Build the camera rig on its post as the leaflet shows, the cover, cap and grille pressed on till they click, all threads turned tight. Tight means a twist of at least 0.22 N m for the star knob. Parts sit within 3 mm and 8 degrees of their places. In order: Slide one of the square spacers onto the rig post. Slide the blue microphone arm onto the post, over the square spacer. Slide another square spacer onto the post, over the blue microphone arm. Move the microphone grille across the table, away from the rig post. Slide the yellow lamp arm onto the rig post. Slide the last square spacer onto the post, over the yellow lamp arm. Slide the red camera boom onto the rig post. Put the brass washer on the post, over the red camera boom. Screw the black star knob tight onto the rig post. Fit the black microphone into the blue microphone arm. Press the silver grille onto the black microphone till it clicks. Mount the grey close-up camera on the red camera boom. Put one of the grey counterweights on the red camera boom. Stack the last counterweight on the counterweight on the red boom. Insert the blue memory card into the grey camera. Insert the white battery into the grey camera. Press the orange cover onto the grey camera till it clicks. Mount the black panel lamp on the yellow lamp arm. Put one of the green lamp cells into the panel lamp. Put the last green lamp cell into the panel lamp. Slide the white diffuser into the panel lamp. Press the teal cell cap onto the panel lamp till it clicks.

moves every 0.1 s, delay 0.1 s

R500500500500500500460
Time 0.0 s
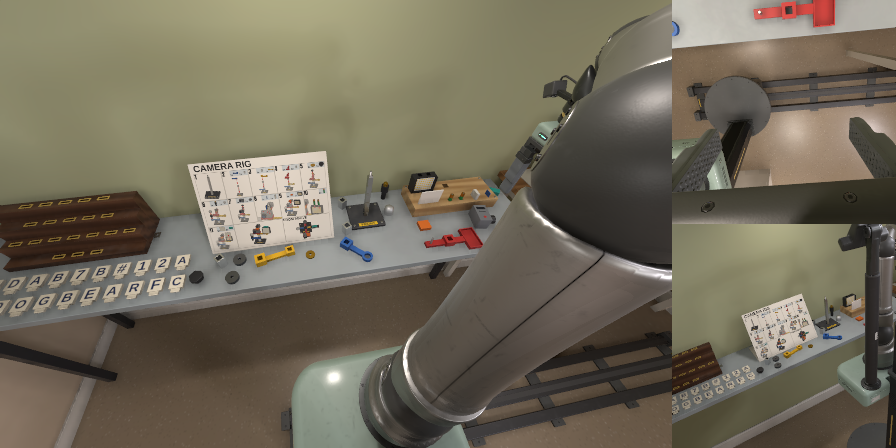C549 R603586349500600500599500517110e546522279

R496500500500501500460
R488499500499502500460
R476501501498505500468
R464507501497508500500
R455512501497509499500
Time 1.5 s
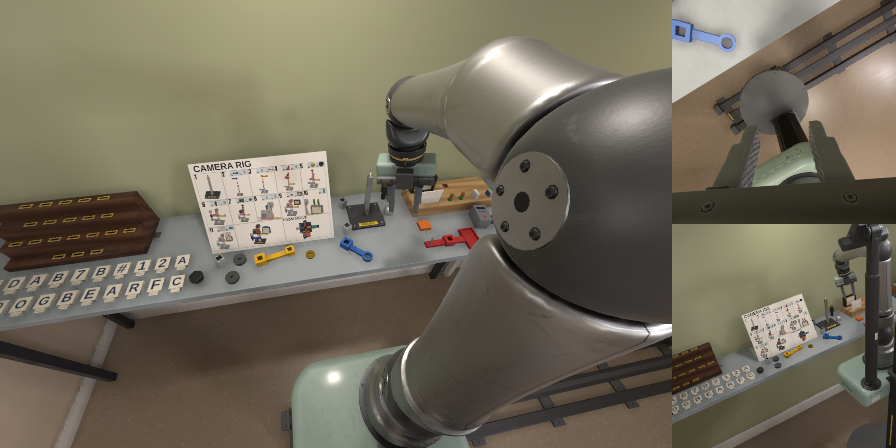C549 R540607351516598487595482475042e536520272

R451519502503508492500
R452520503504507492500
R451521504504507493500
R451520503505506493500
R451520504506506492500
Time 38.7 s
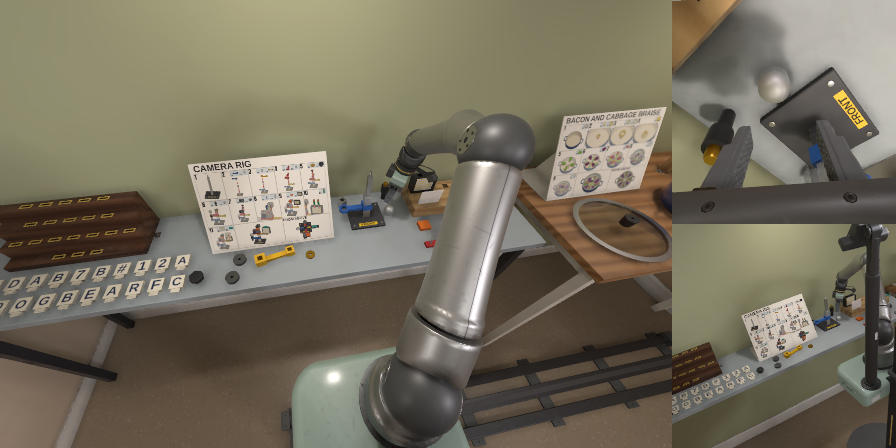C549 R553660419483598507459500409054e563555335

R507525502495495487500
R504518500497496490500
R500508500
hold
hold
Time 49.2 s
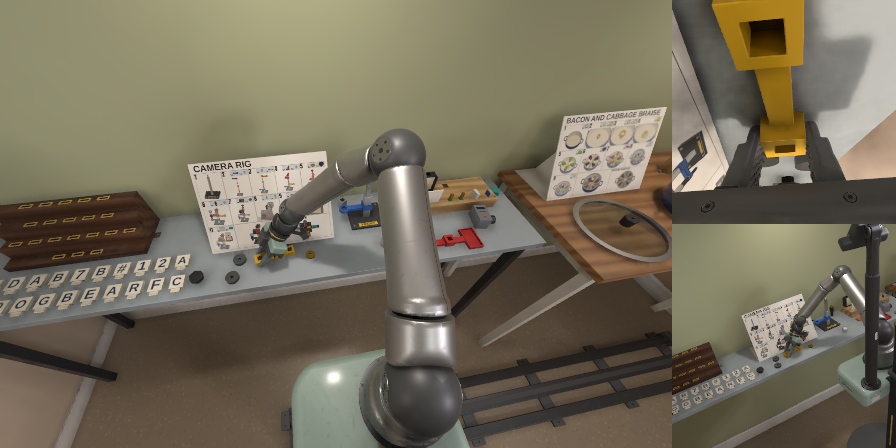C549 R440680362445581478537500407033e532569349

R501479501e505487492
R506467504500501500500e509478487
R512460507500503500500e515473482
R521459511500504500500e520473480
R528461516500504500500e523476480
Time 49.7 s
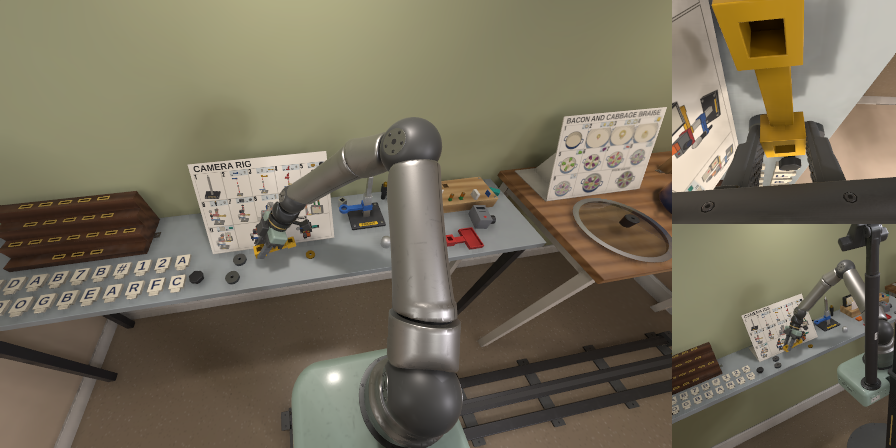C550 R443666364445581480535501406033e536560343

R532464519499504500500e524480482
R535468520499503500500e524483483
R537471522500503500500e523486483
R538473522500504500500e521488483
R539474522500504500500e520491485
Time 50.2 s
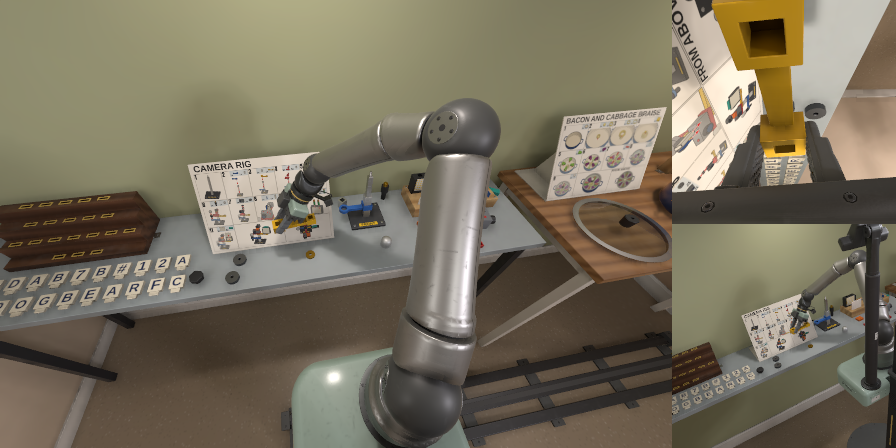C549 R461647375443581484528500404033e549549333

R540476523500504500500
R541478523500504500500
R541479524500503500500
R541480524500503500500
R542481524499504500500
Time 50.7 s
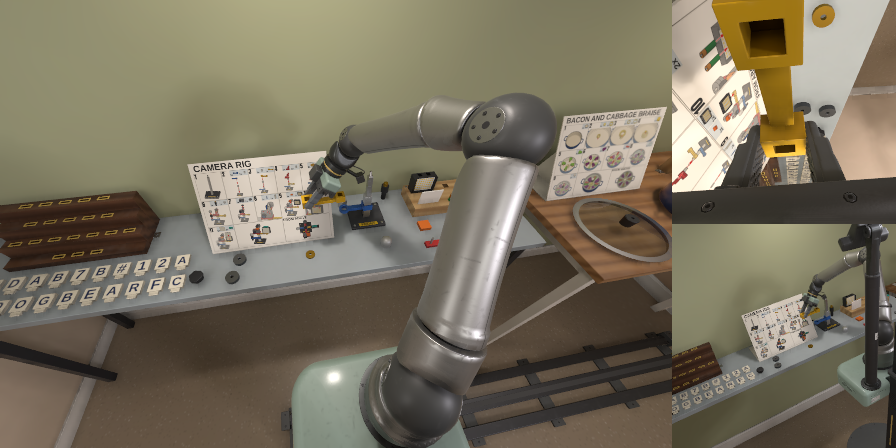C549 R484633387442581488521501402033e559544326

R542482524e515504498
R542483524e515507502
R543485524e514509504
R543486524e513511506
R544487525e512513508
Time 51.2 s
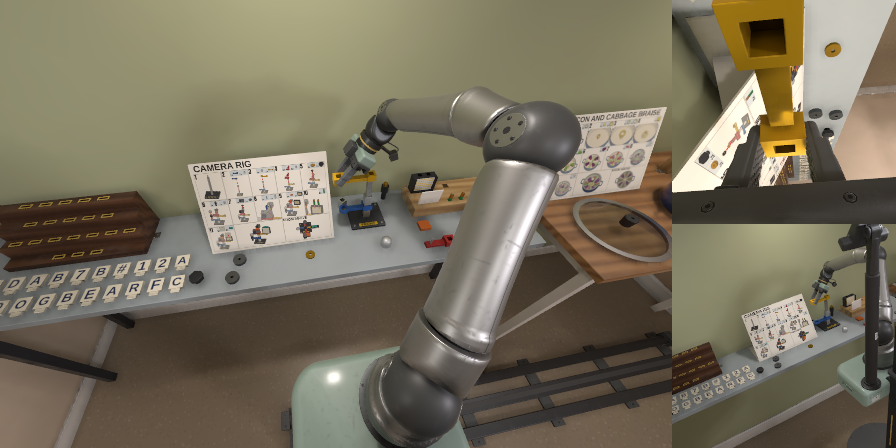C549 R507624401442581490517500402033e567547325

R543490524e511515510
R537495521e510516510
R530500517
R518506510
R507510504
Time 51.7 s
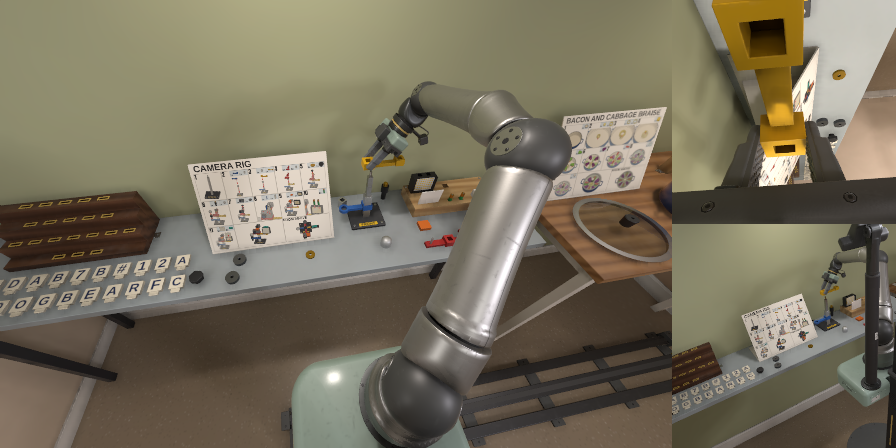C550 R529619413442581489517500402033e573555330

R502507501
hold
hold
hold
R500508500
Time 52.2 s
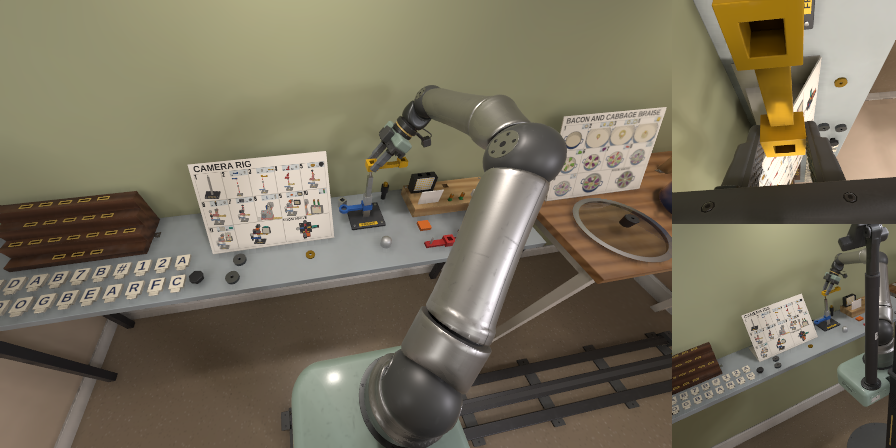C549 R531622414442581489517500402033e574557332

R500515500
R500517501
R500515500
R500516500
R500518500
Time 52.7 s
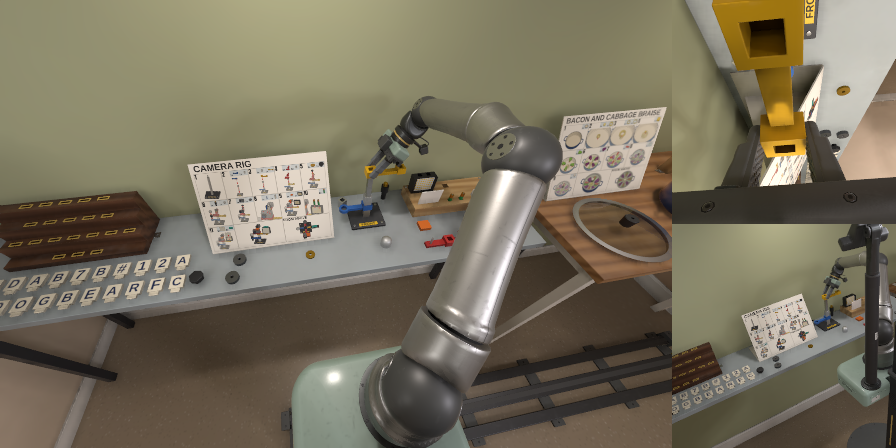C549 R531630414442581489517500402033e574559333

R500524500
R500529501
R500531501e506513506
R500530501e506513506
R500524501e504511505
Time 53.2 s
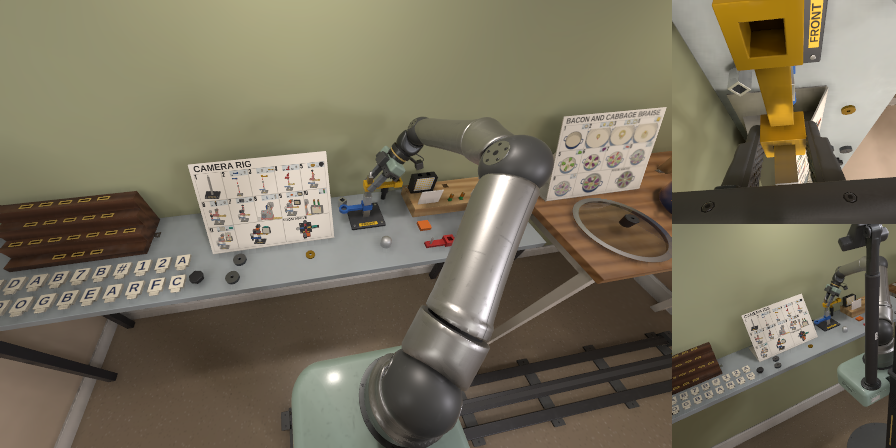C549 R531645414442581489517500402033e576564336

R500518500e502508503
R500509501e501504501
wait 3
R500500500
hold
hold
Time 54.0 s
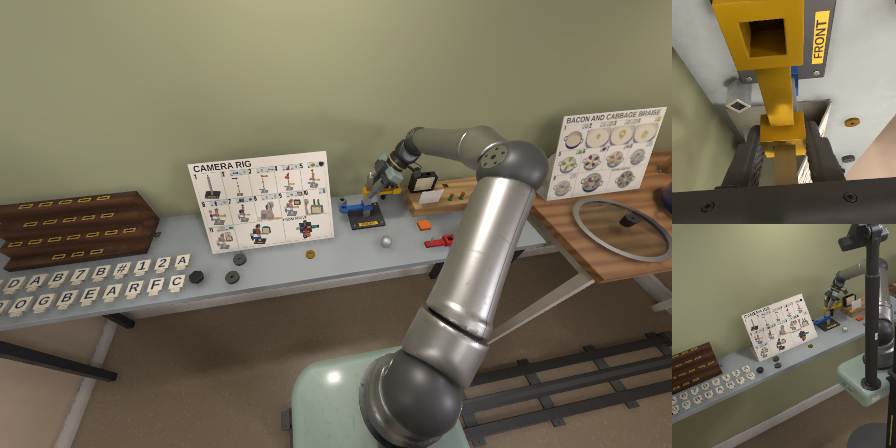C549 R531651414442581490517500402033e578568338

hold
R500500500500500500510
R500500500500500500508
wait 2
R502497501
R508490502
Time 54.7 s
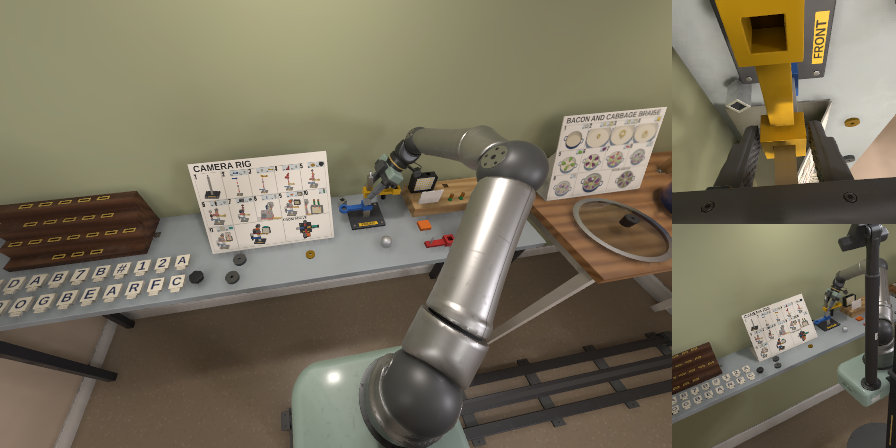C549 R531650414442581490517500402041e578568338

R513482502500499499500
R517476502501496498500
R518473501501492496512
R517473498501487494500
R513474495502484493500
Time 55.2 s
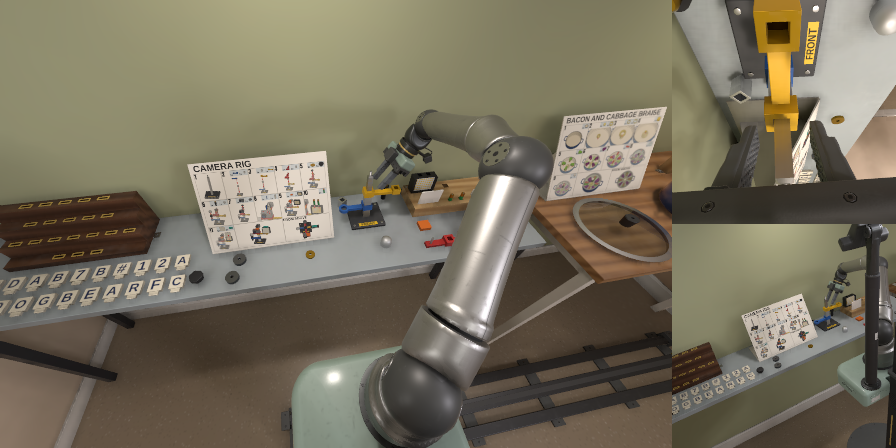C549 R539639415447583486526500403053e577565336

R510474493503483493500
R508473491503483493500
R506473491503483493500
R503473491504483493500e492488495
R500473492504483494500
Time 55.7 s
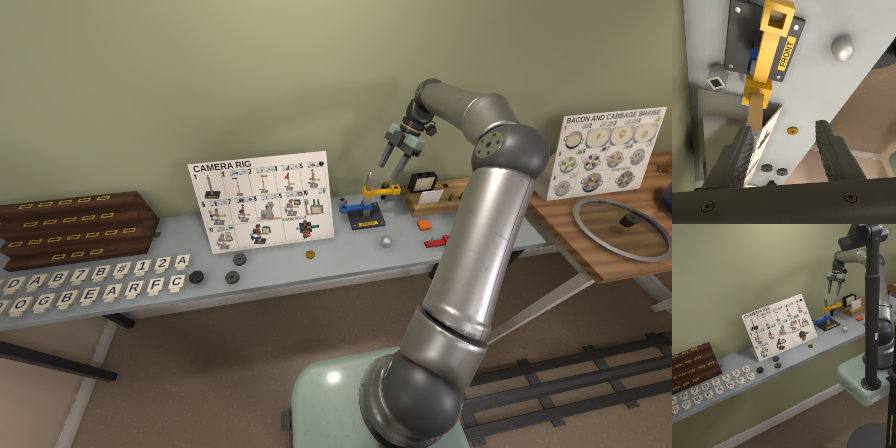C550 R544624410465591476556500417053e571559335

R497473494504483494500
R491475499505483494500
R486482504506484495500
R483493511506484496500
R483504516505483496500
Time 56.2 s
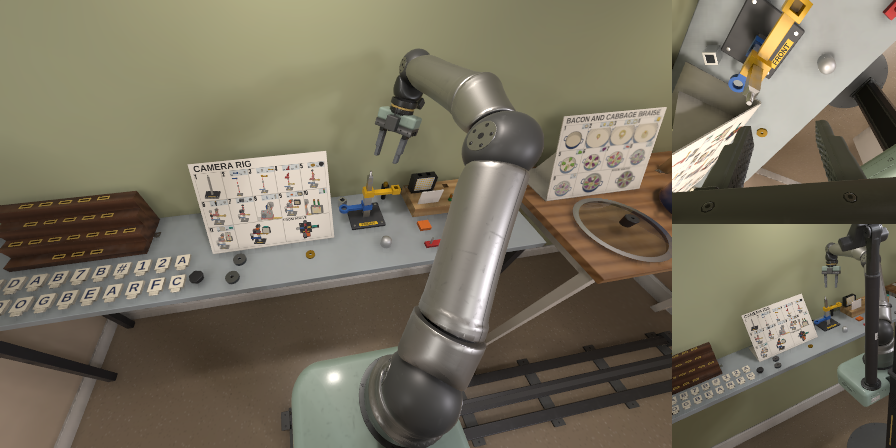C549 R540611410482596478579501439053e564553333

R485514518506483496500
R488521517507484496500
R490523516507484497500
R492526515507483497500
R493527514508483498500
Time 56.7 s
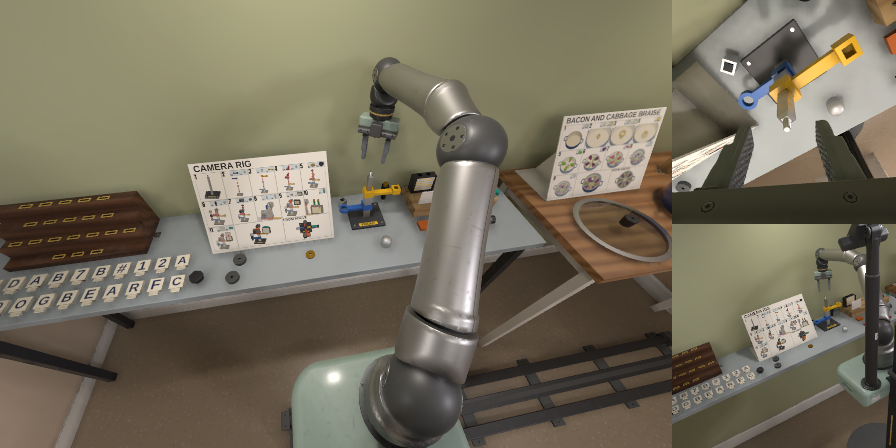C550 R533621419495599486594500467053e557558339

R494526512508483499500e504505503
R494527511508483499500e505506503
R492530511507485499500e503507504
R488534510505490499500e499511508
R485540509503495500500
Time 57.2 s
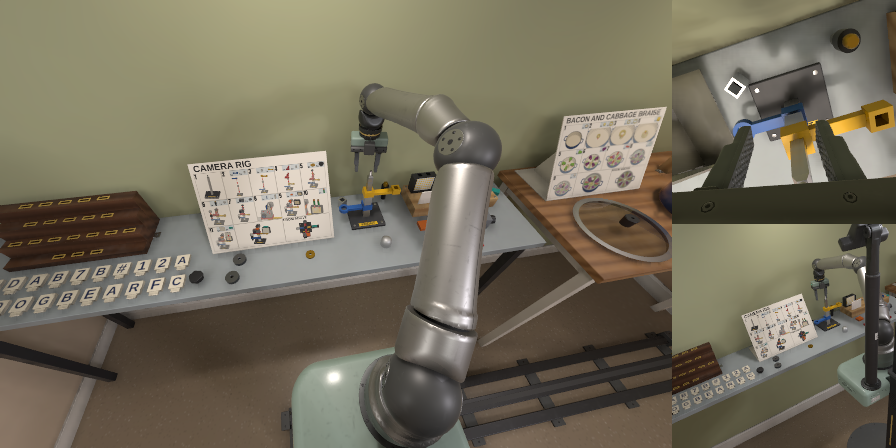C549 R528637426500600498600500497053e558562342

R480545507
R476546504
R472544501
R472538499
R476529498e490515509
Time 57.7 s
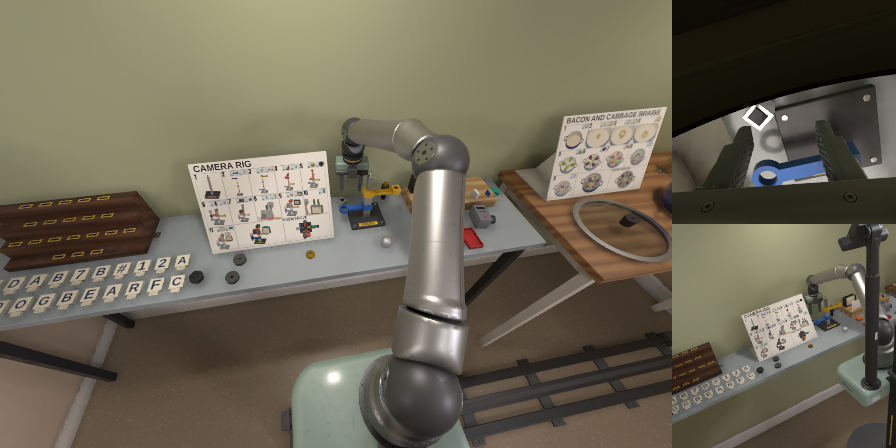C549 R516661428500600500600500500053e552572349

R483519498
R492509499
hold
hold
R500506499
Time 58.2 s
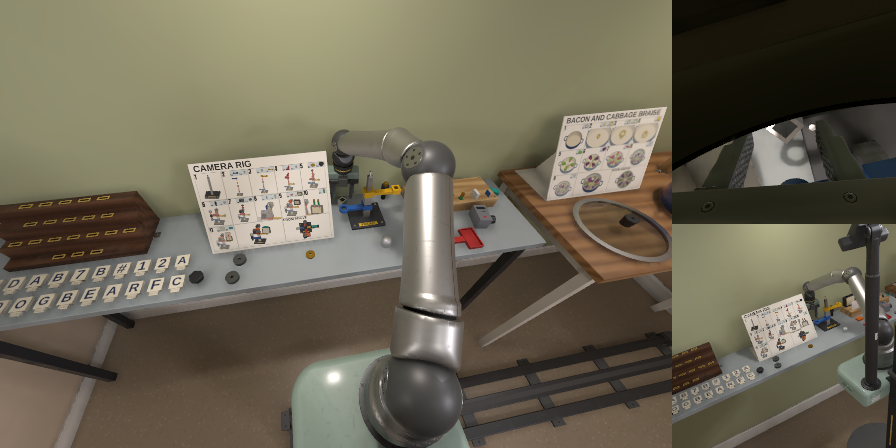C549 R510668427500600500600500500053e549577352

R500513498500501500500
R500517499
R500516500
R500513500
R500509500
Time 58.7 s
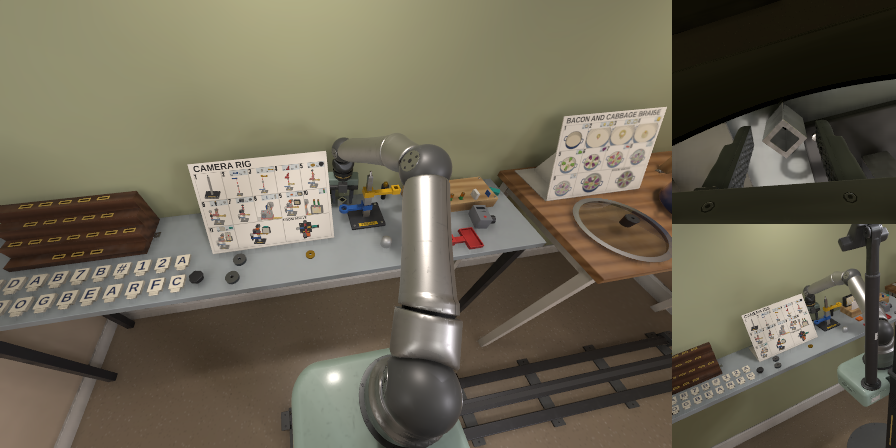C550 R510675427500600500600500499053e548579354

R500505500
hold
hold
R500500500500500500460
R500500500500500500460
R500500500500500500460
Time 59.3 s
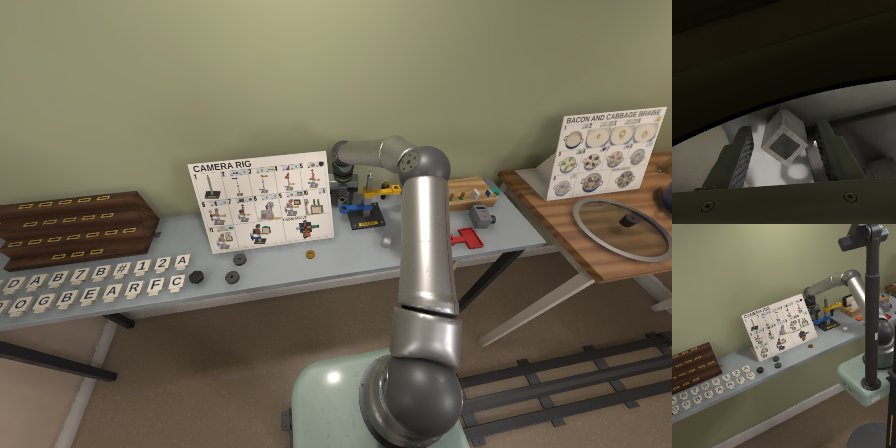C549 R510677427500600500600500499048e548581354

R500500500500500500490
R500500500500500500490
R500500500500500500490
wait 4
R500491500
R501481500
R504478500500498500500
R508478502500495500500
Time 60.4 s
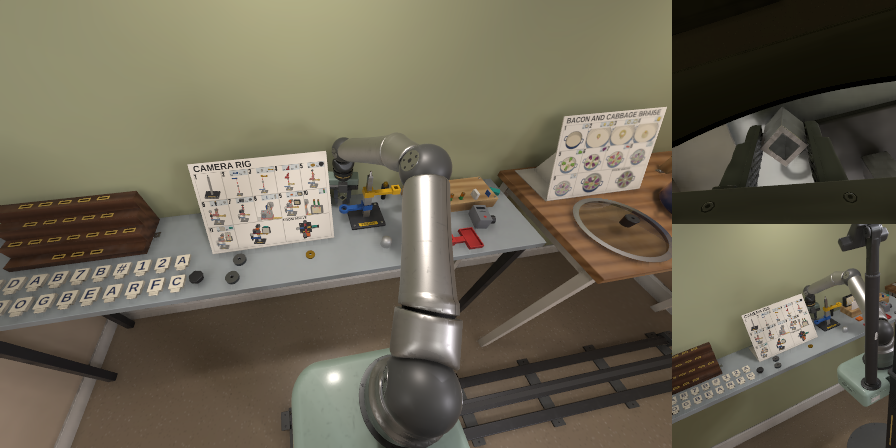C549 R510673427500600500600500499035e548578353

R513471503500491500500
R516461502500487500500e513486491
R514454501499484500500e512486490
R511451501499483500500e508485490
R507449499500482500500e504484490
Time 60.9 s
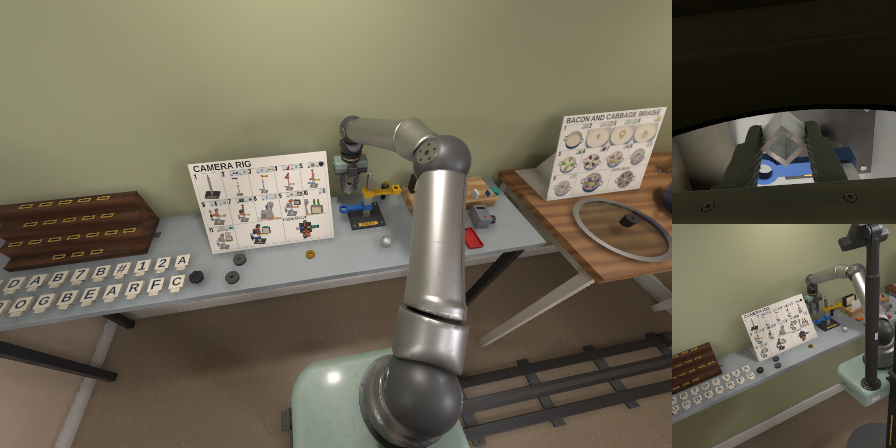C549 R516655428500600500598500519035e553571349

R507449498500482500500e502483489
R506449497500483500500e501484490
R506449495500483500500e502485490
R509450491500483499500
R512454487500483499500
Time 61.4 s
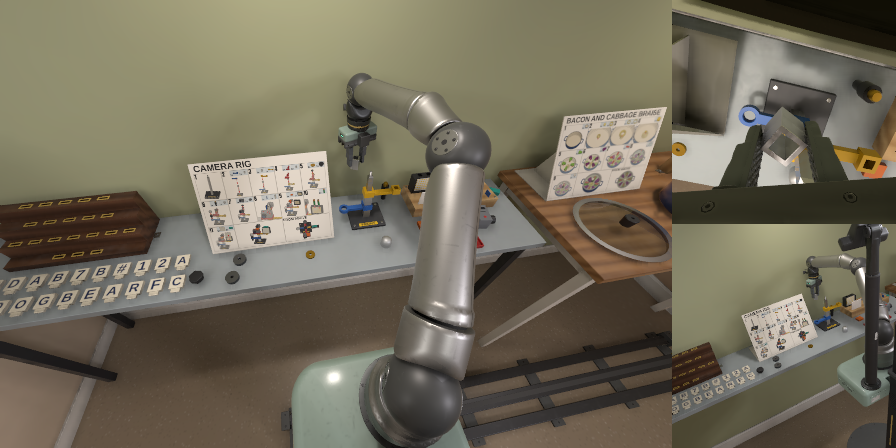C549 R520626426499600500586500551035e555562343

R517463481499484500500
R521475478499486500500
R519487480500489500500
R514498484500492500500
R508512491499492500500e514499493
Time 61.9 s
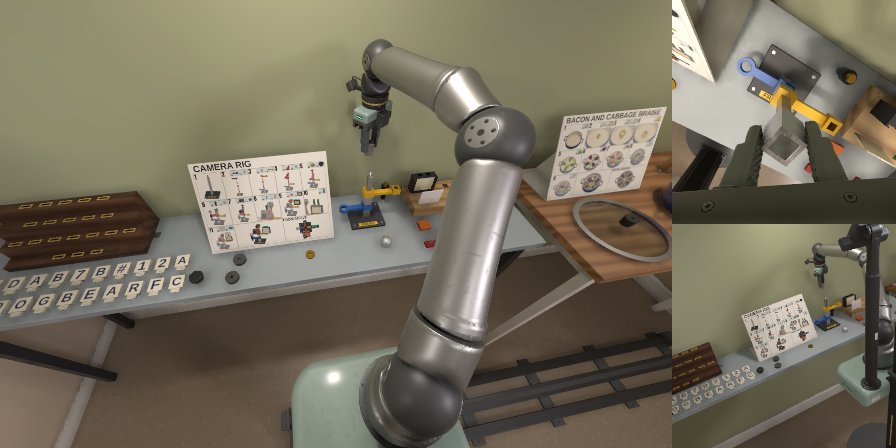C549 R529609417500600500568500573035e562551332

R504523496499491500500e512506501
R501526499500493500500
R500522500500496500500
R500512500500498500500
hold
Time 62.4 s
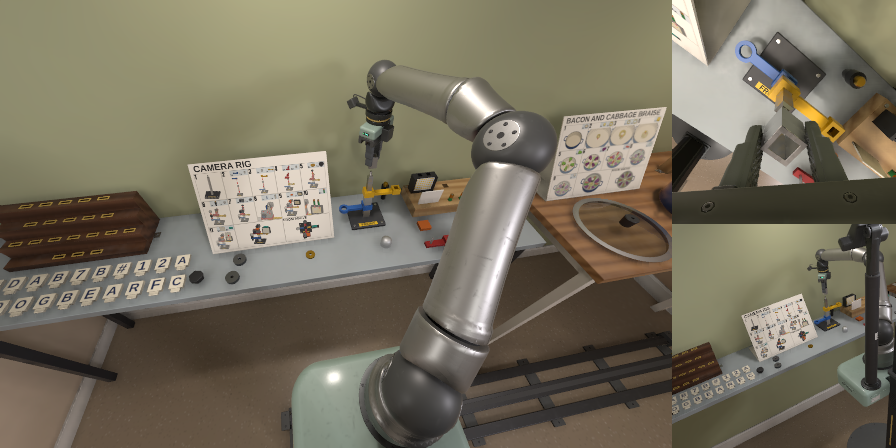C549 R532619414500600500558500581035e567553331

hold
R500500500
R500502500
R500508500
R500515500
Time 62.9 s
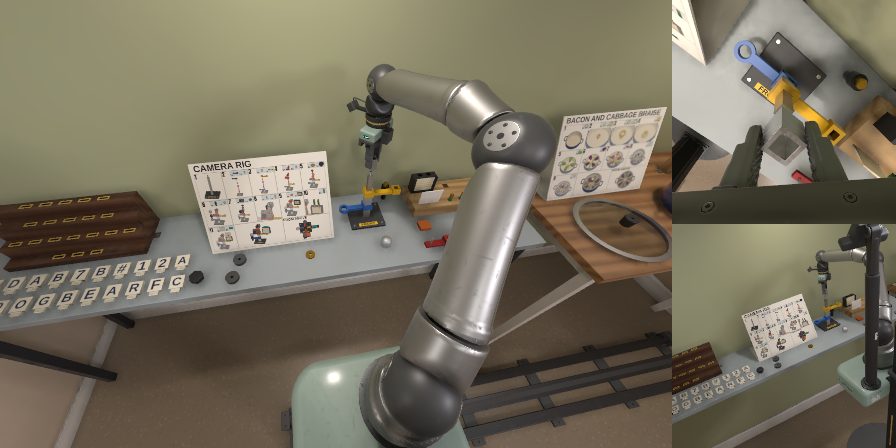C549 R532620414500600500558500582035e567553331

R500516499
R500515499
R500517500
R500520500
R499525500e506509505
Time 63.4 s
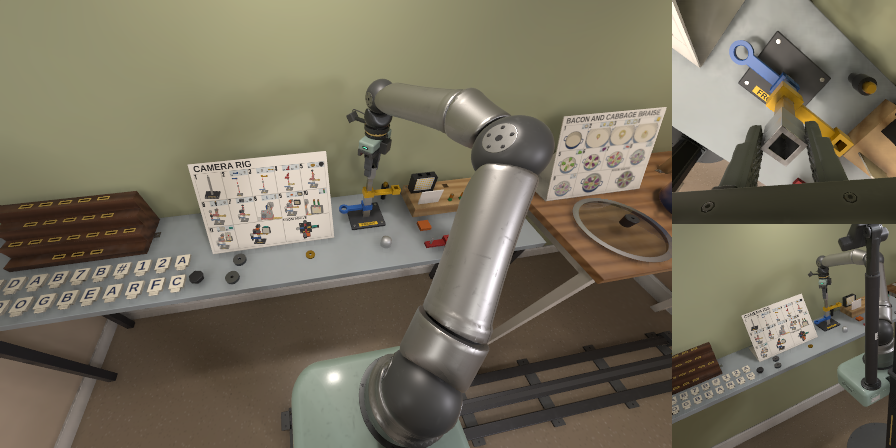C549 R532629414500600500558500582035e568555332

R500528500
R500525500
R499518500
R500509500
R500503500
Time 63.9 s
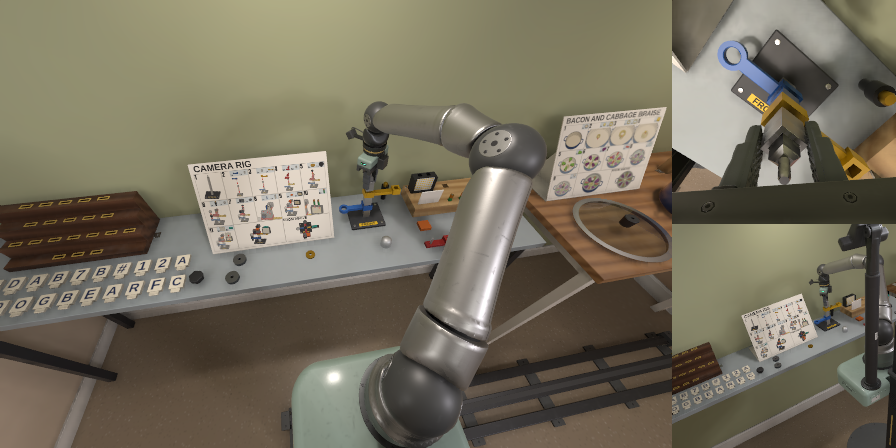C549 R532642414500600500558500582035e570559335

hold
hold
R500501500500500500510
R500501500500500500508
hold
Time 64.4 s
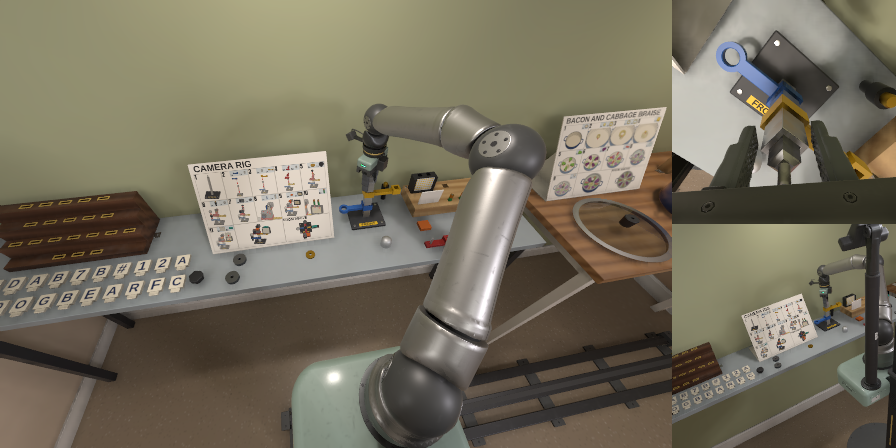C549 R532643414500600500558500582045e570559336

hold
R500494500
R500484500
R500475500
R500469500
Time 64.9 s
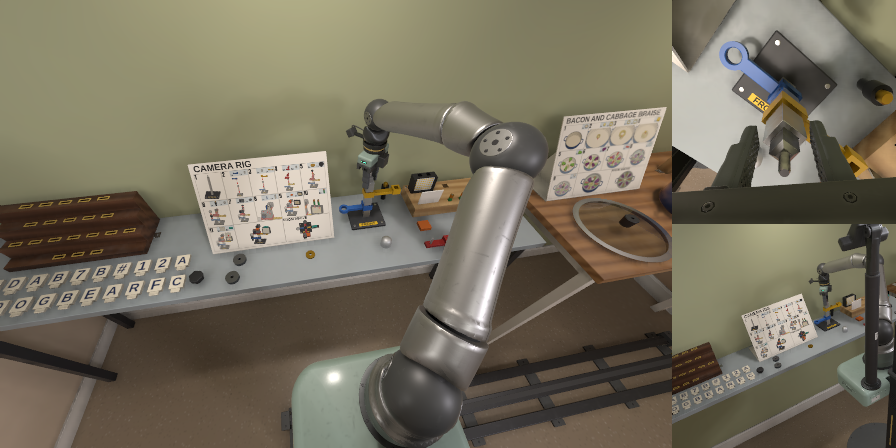C549 R532638414500600500558500582043e570558335

R503474498500499500507
R508484496500497500500e506496493
R519497493500494500500
R532507487500491500500
R539514483500489500500
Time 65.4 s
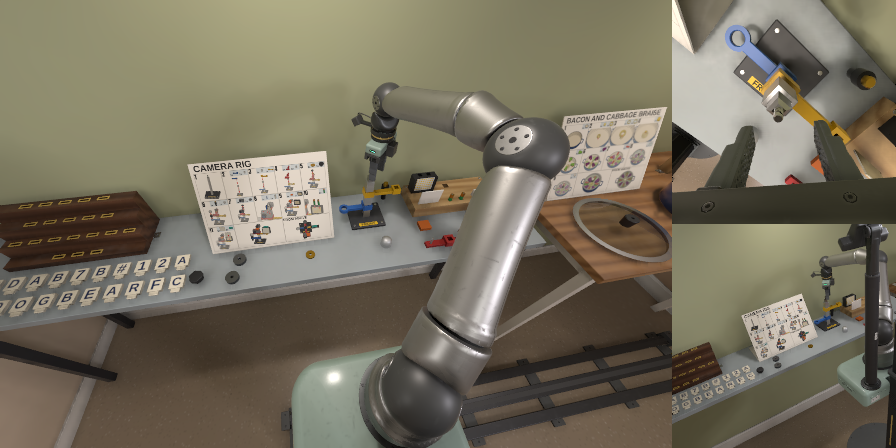C550 R538629411500600500552500585050e572554330

R544520481500488500500
R545523481500487500500e530505481
R545524481500486500500e531508482
R544525481499486500500
R544526481499487500500
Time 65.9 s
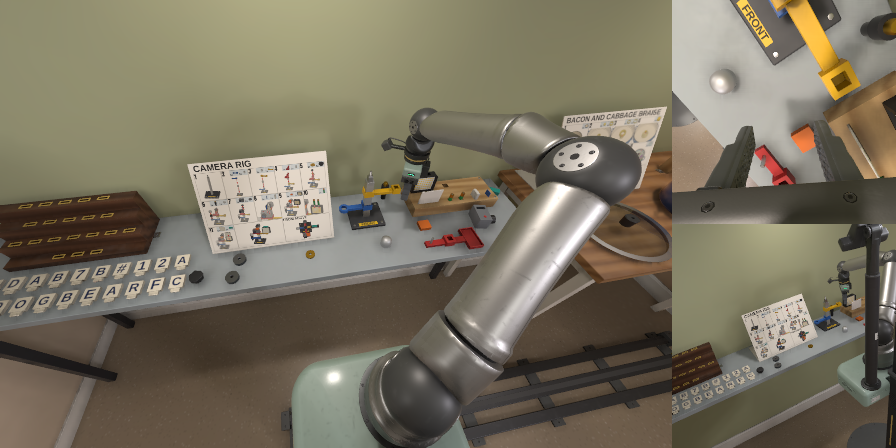C550 R562641401500600500529500596050e587555319

R544527481500487500500
R543527482500486500500
R543528482500486500500e526516483
R542529482500487500500e526518483
R541531482500487500500e523518485
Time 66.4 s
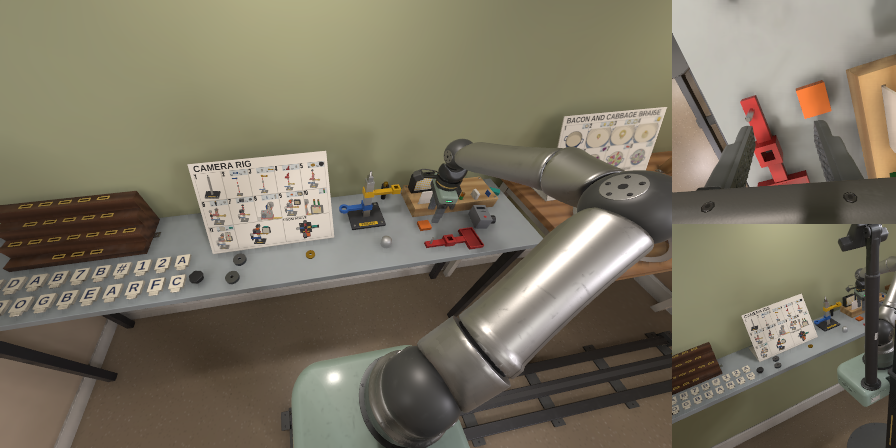C550 R587656391500600500503500600050e602561310

R538531484500487499500e521519487
R531528487500489499500
R520523492500492500500
R510515496500496500500
R504507498
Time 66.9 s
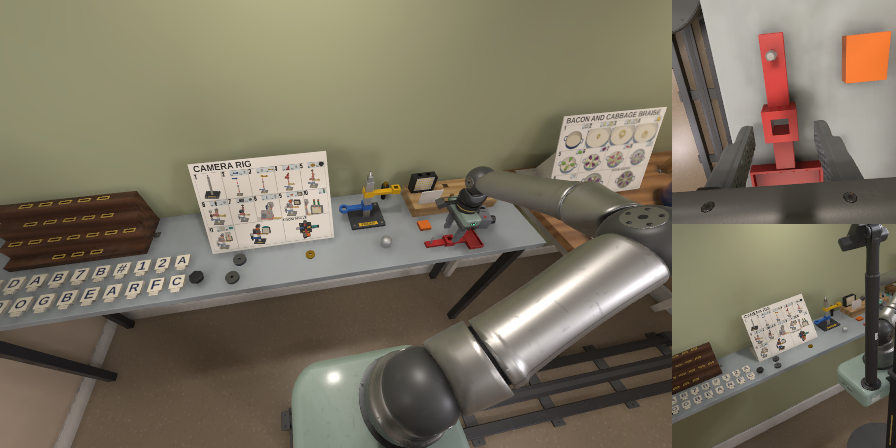C550 R603671384500600499483501599050e612571304

hold
hold
hold
R500505500
R500511499
R500515499
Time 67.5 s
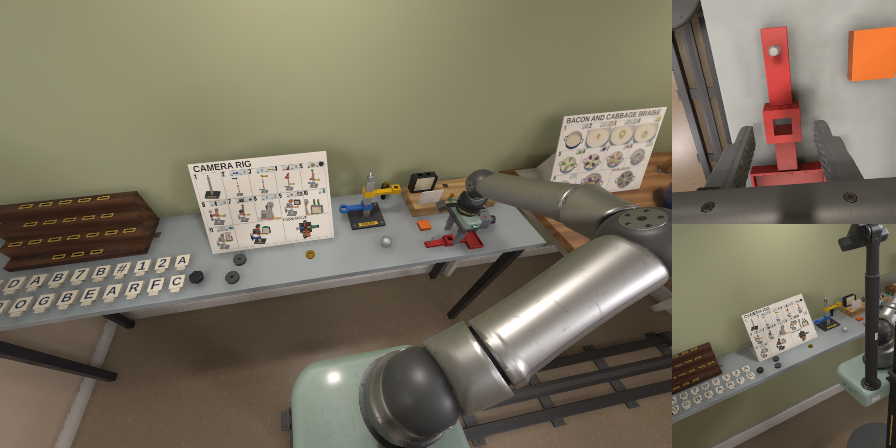C549 R603673383500600500483500599050e613572304

R500515499
R500512500
R500509500
R500505500
hold
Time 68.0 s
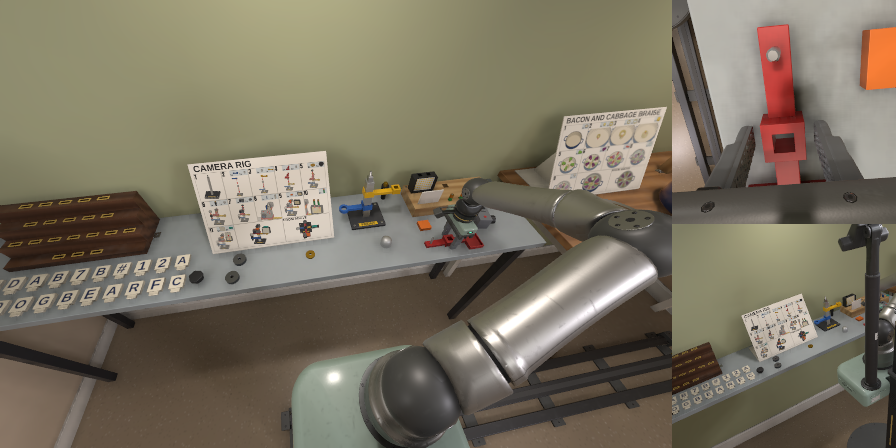C549 R603680383500600500483500599050e614576306

hold
R500500500500500500460
R500500500500500500460
R500500500500500500460
R500500500500500500490
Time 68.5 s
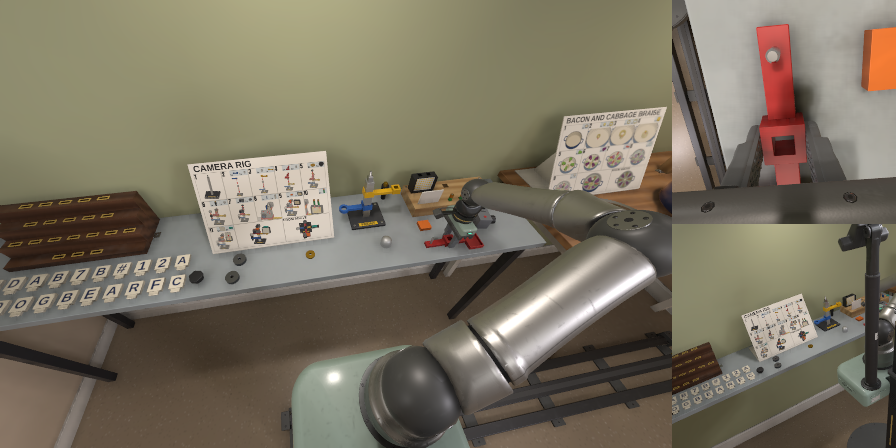C549 R603680383500600500483500599034e614576306

R500500500500500500490
R500500500500500500490
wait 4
R500490500
R500478500500502500500
R499466500500508500500e495483491
R498458501500514500500
R495453502500517500500
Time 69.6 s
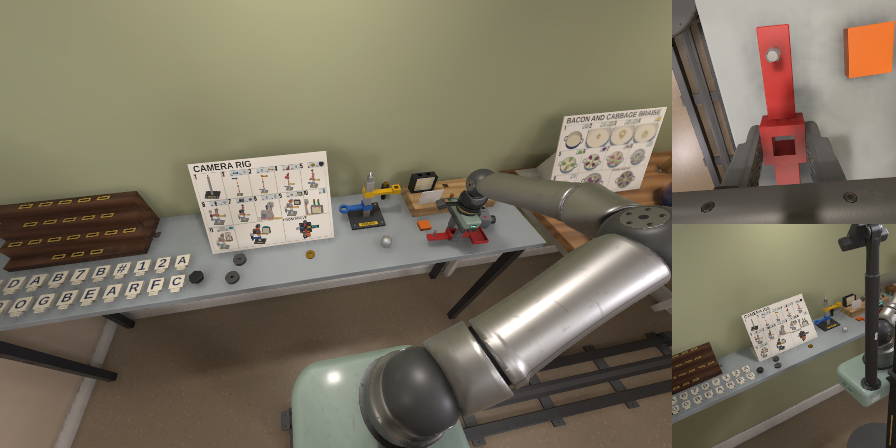C550 R603669383500600500492500600034e612571304

R491452504500518500500
R489453505500518500500e483476496
R485454507500518500500e483478498
R481456508500518500500
R478458510500518500500
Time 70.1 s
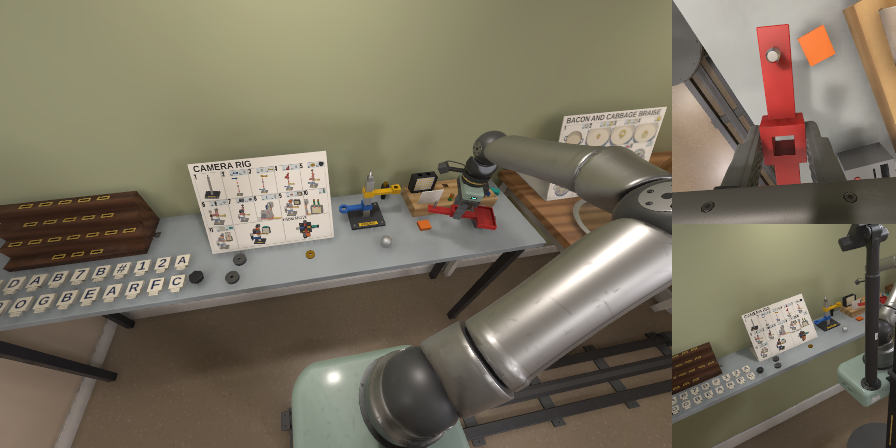C549 R597643386500600500526500597034e603557300

R475461511500518500500
R471464512499518500500
R468467514499518500500
R465470516500518500500e479491512
R463474516500518500500
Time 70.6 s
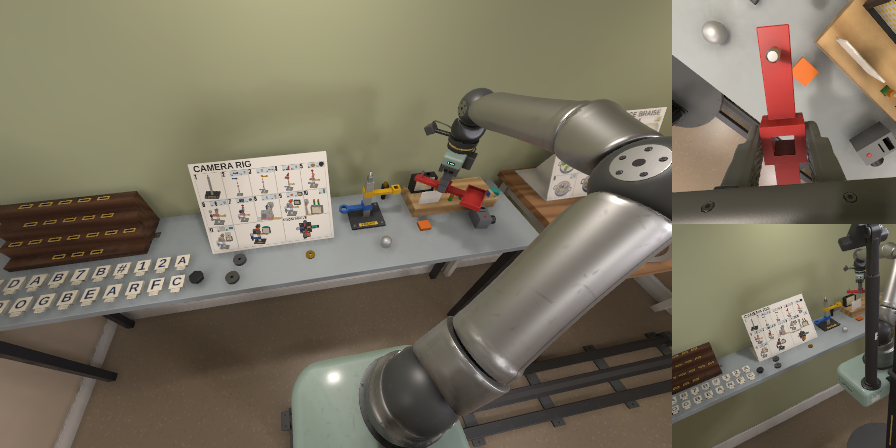C550 R581623393500600500558500581034e590546304

R461477517500518500500
R458481518500518500500
R457486519500517500500
R457490519501517500500
R456495519501518500500e480504522
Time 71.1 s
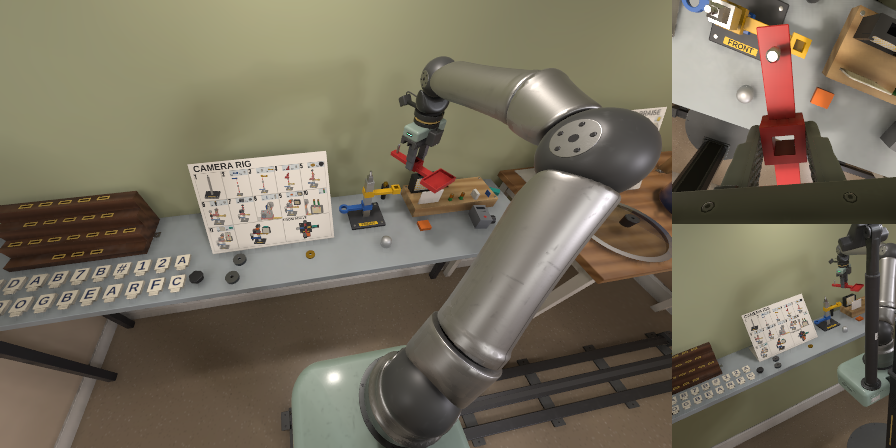C550 R558612403500600500582500557034e577543313

R456500519500518500500
R457507519500518501500
R462515517500517501500
R469521514501515500500
R481523508501511500500
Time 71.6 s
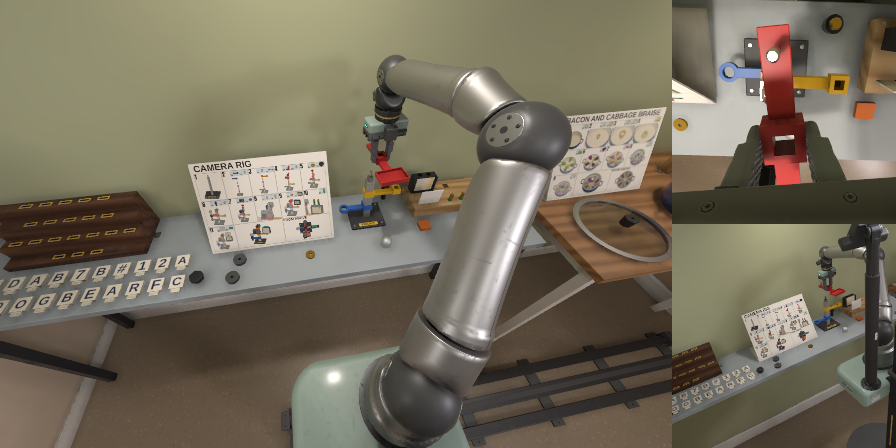C549 R535616413500600500597500526034e565547326

R492520502500506500500
R499512500500503500500
R500504501
hold
hold
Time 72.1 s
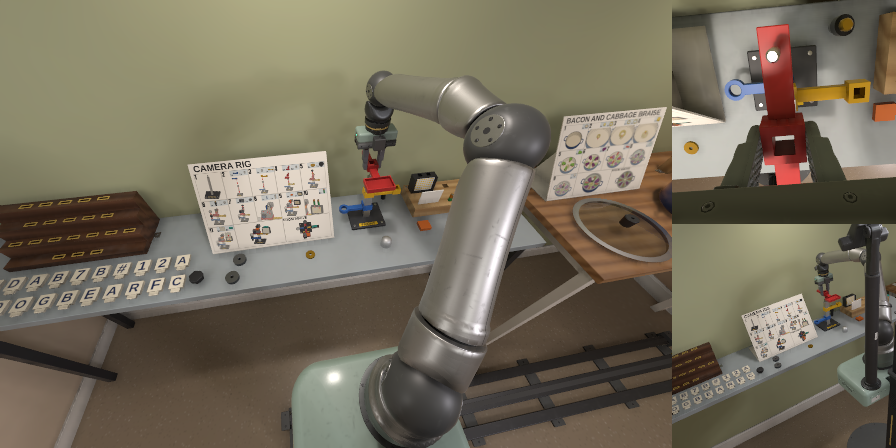C549 R532623414500600500598500517034e562549330

R500509500
R500518500
R500519500e505507505
R500516500
R500516500
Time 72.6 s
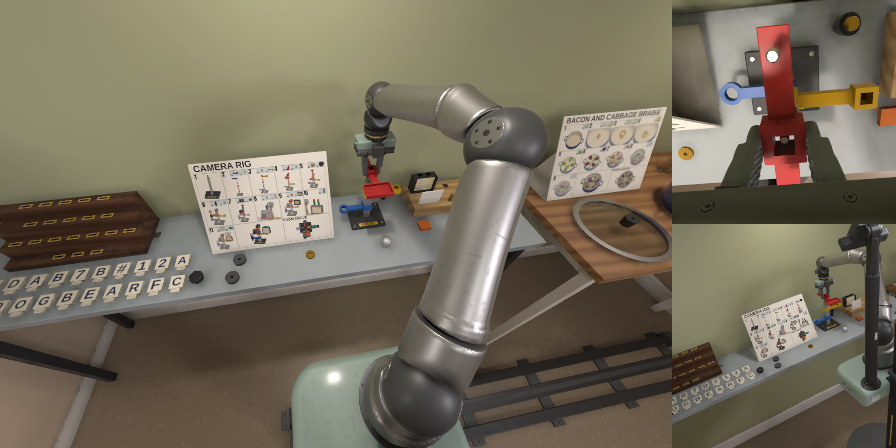C550 R532630414500600500598500517034e563551331

R500517500
R500511500
R500503500
hold
hold
R500500500500500500510
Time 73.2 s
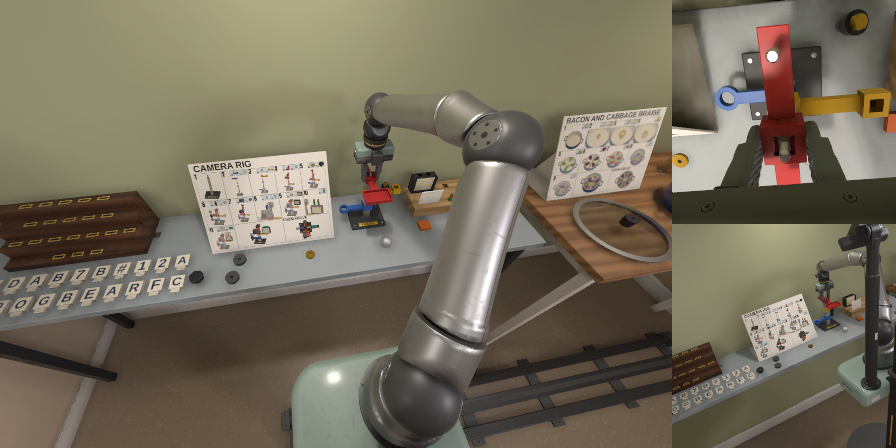C549 R532636414500600500598500517034e564553333

R500500500500500500508
hold
hold
R500495500
R500485500
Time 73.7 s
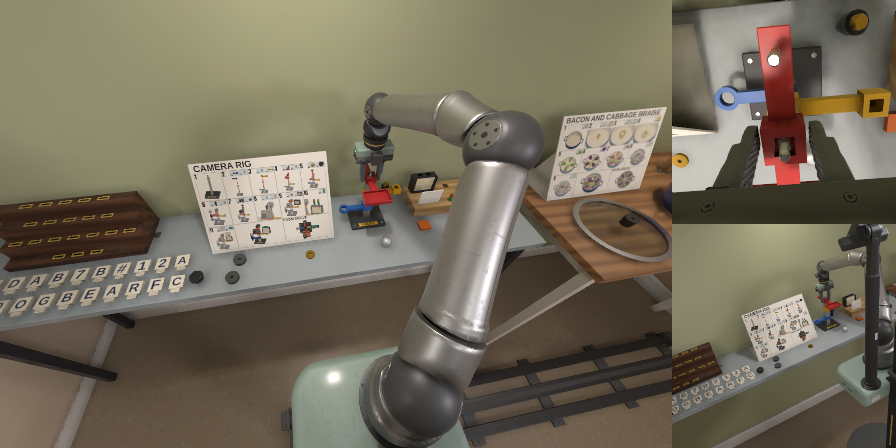C550 R532635414500600500598500517042e564553333

R500476500
R499470499500499500500
R493472494500498500506
R485481487500496500500
R477494480499494500500e497490490
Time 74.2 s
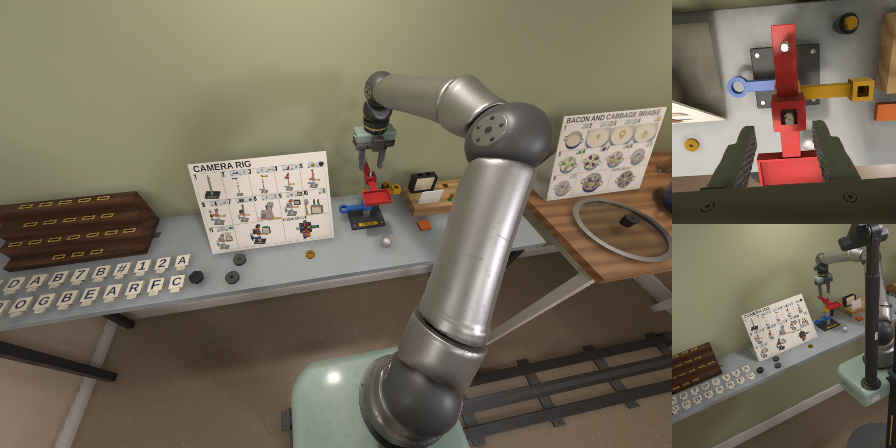C549 R530622412500600501598500520048e562549329

R469506473499493500500e496490490
R465515469500493500500e493489489
R464520468500492500500e492491492
R465524470500491500500e492494496
R466527471500492500500
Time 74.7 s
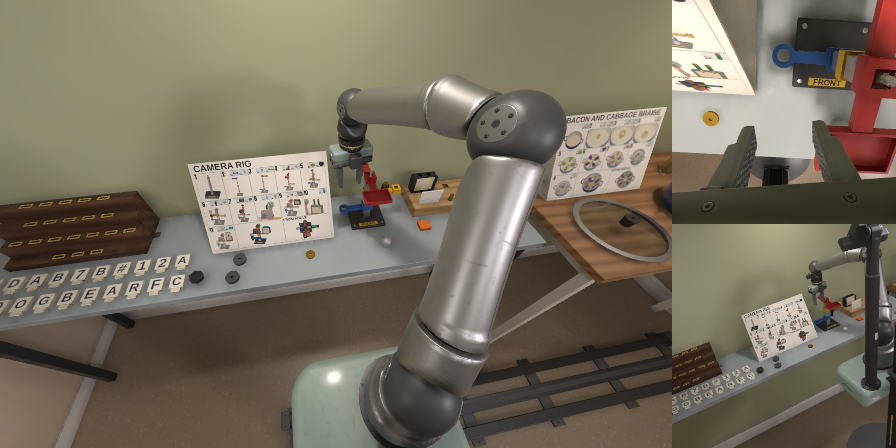C549 R512628397500600500594500534048e559543324

R467529471500492500500
R468532472500492501500
R470534474499492501500
R471536475499491500500e489509514
R473539476500491500500e488512516
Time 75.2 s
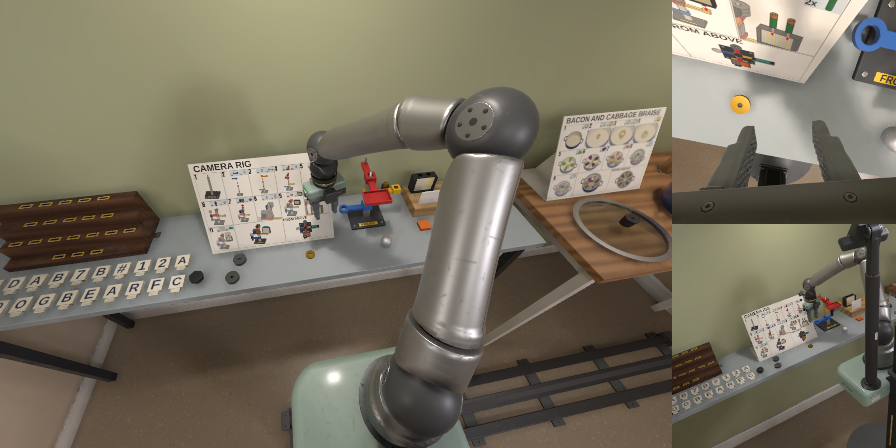C549 R494646381500600500588500548048e552543326

R476541478500492500500e485513517
R479542482500492500500e484516519
R482544486500492500500e484519521
R488540490500493501500
R494531494500495501500
